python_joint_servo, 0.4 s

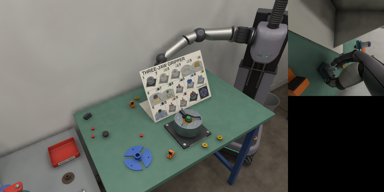R joints 106 61 32 43 -24 -30 -71, 557 -583 882, 10 -36 -93, 96 27 0, 28, tips 13 19 105, 20 60 105, 5 59 105, -8 34 55. Torso joints 753. Base. Camera 1496 -44 1721, -65 -41 -64, -50 87 -5
arm.servo_j([1.855, 1.067, 0.552, 0.754, -0.420, -0.525, -1.242])
arm.gripper.move(0.028)
arm.move_thumb(0.013, 0.019, 0.105)
arm.move_index(0.020, 0.060, 0.105)
arm.move_middle(0.005, 0.059, 0.105)
arm.move_ring(-0.008, 0.034, 0.055)
torso.move(0.753)
base.move(0.000, 0.000, 0.000)

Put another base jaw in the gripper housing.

arm.servo_j([1.823, 1.063, 0.570, 0.742, -0.403, -0.519, -1.258])
arm.move_thumb(0.013, 0.018, 0.105)
arm.move_middle(0.006, 0.060, 0.105)
